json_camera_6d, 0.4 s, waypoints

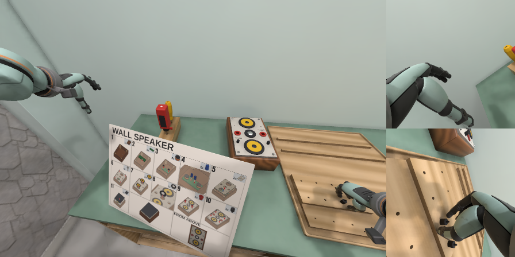R 490 233 437, 37 67 65, -11 -66 74, 13, tips 13 21 105, 13 57 106, 6 37 62. L -321 -97 434, 2 47 89, 5 88 -47, 81, tips 13 8 104, 18 -86 105, 3 -87 105. Base. Head 9 29. Camera 524, -4 -74 -67
{"right": {"position": [0.490, 0.233, 0.437], "rotation": [-0.923, 0.344, 0.171, -0.110, -0.662, 0.741], "gripper": 0.013, "thumb": [0.013, 0.021, 0.105], "index": [0.013, 0.057, 0.106], "middle": [0.006, 0.037, 0.062]}, "left": {"position": [-0.321, -0.097, 0.434], "rotation": [0.998, -0.057, 0.006, 0.053, 0.883, -0.466], "gripper": 0.081, "thumb": [0.013, 0.008, 0.104], "index": [0.018, -0.086, 0.105], "middle": [0.003, -0.087, 0.105]}, "base": [0.000, 0.000, 0.000], "head": [0.152, 0.500]}

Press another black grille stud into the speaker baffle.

{"right": {"position": [0.490, 0.235, 0.439], "rotation": [-0.923, 0.344, 0.171, -0.110, -0.662, 0.741], "gripper": 0.007, "thumb": [0.013, 0.025, 0.105], "index": [0.013, 0.052, 0.106], "middle": [0.006, 0.037, 0.062]}, "left": {"position": [-0.321, -0.097, 0.434], "rotation": [0.998, -0.057, 0.006, 0.053, 0.883, -0.465], "gripper": 0.081, "thumb": [0.013, 0.008, 0.104], "index": [0.018, -0.087, 0.105], "middle": [0.003, -0.086, 0.105]}, "base": [0.000, 0.000, 0.000], "head": [0.151, 0.500]}
